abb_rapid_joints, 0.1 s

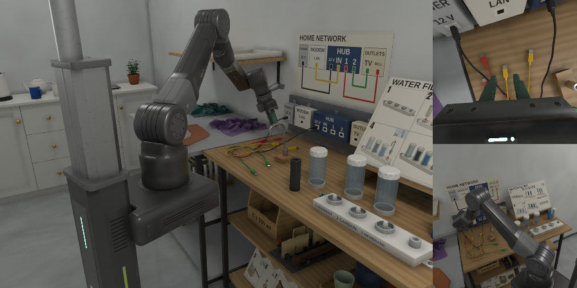R joints -18 58 66 -23 43 61, 745 95 911, 32 -18 -93, -48 -88 0, 33. Torso joints 494. Base. Camera -503 -806 1344, 66 68 -33, 71 -71 -3
MoveAbsJ [-17.8,58.3,65.9,-22.8,43.1,61.3], vmax, fine, tool0;
g_MoveTo 33.3;
Set_torso [494.5];
Set_base [0.0,0.0,0.0];

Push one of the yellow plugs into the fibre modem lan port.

MoveAbsJ [-17.5,59.5,65.8,-23.2,41.4,61.3], vmax, fine, tool0;
Set_base [-0.1,0.0,0.0];
